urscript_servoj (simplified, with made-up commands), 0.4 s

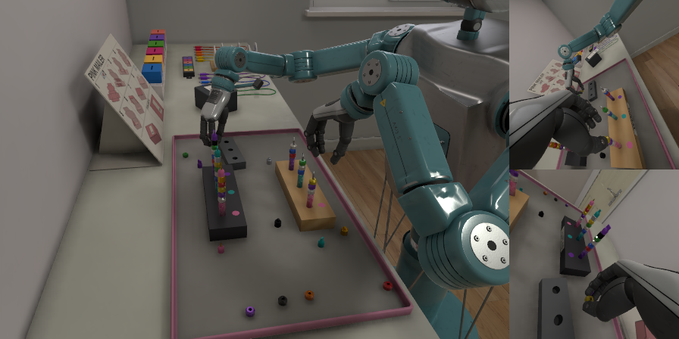R joints 74 40 -50 85 75 -71 -16, 619 -200 69, 0 0 -100, 64 76 0, 9, tips 15 35 124, 24 58 125, 6 59 125. L joints 76 35 -44 132 76 -92 21, 414 75 173, 1 0 -100, -47 88 0, 26, tips 15 -26 124, 24 -68 125, 6 -67 126. Torso joints 203. Base. Camera 686 693 547, -17 -83 -54, -98 18 3
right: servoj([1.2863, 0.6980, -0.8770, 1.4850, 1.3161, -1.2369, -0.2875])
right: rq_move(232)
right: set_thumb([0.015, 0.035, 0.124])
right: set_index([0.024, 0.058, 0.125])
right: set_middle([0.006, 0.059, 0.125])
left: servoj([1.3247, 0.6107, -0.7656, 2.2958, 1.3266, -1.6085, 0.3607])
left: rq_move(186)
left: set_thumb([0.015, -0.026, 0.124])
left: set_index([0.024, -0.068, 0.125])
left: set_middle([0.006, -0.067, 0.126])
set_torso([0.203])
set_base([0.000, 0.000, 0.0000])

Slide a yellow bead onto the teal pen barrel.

right: servoj([1.3156, 0.6892, -0.8901, 1.8052, 1.2368, -1.3424, 0.0517])
right: rq_move(255)
right: set_thumb([0.016, 0.045, 0.121])
right: set_index([0.023, 0.053, 0.123])
right: set_middle([0.006, 0.053, 0.123])
left: servoj([1.0209, 1.0063, -0.5553, 2.4022, 1.5250, -1.4235, 0.0032])
left: rq_move(184)
left: set_index([0.024, -0.067, 0.125])
